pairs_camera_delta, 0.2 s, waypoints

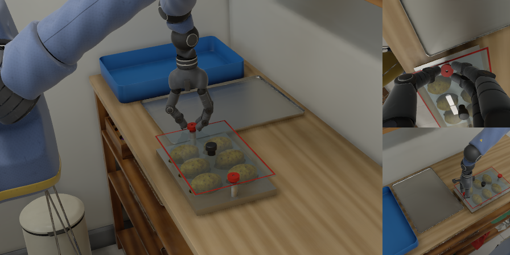R 1 -16 1867, 7 88 47, 100 -3 -8, 22, tips 0 -24 177, 15 20 178, -15 22 178. Base. Camera 958, -6 -88 -47

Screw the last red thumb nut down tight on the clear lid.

position x=+1 y=-1 z=+2 rotation rx=+2.0 ry=+20.6 rz=+10.9 grip=-15 thumb thumb_x=+0 thumb_y=+9 thumb_z=-3 index index_x=+0 index_y=-5 index_z=-1 middle middle_x=+0 middle_y=-8 middle_z=-2 | base forward=+0 left=+0 turn_left=+0.0
